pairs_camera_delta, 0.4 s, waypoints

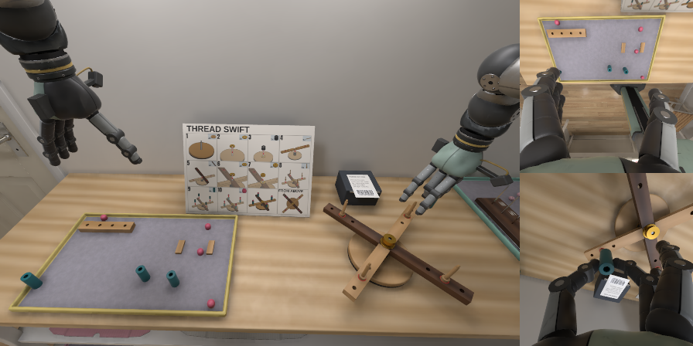R 439 54 580, -1 77 63, -92 24 -31, 15, tips 0 -18 144, 23 77 145, 0 16 146, -23 78 145. L -316 -37 449, 0 77 64, 99 7 -9, 126, tips 0 76 145, 23 -74 147, 0 -74 147, -23 -74 147. Base. Camera 612, 0 -77 -64

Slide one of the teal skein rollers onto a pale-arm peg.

R: position x=-2 y=-14 z=+34 rotation rx=-0.6 ry=-1.1 rz=+0.6 grip=-14 thumb thumb_x=+0 thumb_y=+14 thumb_z=-6 index index_x=+0 index_y=+0 index_z=+0 middle middle_x=+0 middle_y=-20 middle_z=-9 ring ring_x=+0 ring_y=+0 ring_z=-1 | L: position x=-2 y=+0 z=+1 | base forward=+0 left=+0 turn_left=+0.0
